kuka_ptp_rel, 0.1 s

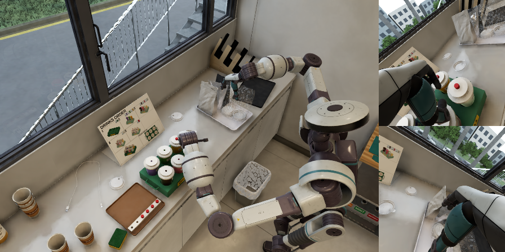R joints 148 82 -115 125 -116 92 -101, 583 -471 339, 0 0 -100, 77 -64 0, 116, tips 21 -10 153, 30 126 155, 6 126 155. L joints 83 27 -55 96 67 -72 0, 759 -47 206, 3 -5 -100, -55 83 -6, 17, tips 24 -32 134, 25 -84 135, 9 -54 93. Torso joints 502. Base. Camera 431 1090 1579, 18 -68 -71, -96 -27 1

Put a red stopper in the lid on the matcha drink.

R: PTP_REL {A1 0.07, A2 0.07, A3 0.05, A4 -0.04, A5 0.03, A6 0.00, A7 -0.11}
L: PTP_REL {A1 -0.07, A2 1.35, A3 0.72, A4 -1.02, A5 1.92, A6 0.08, A7 -3.07}
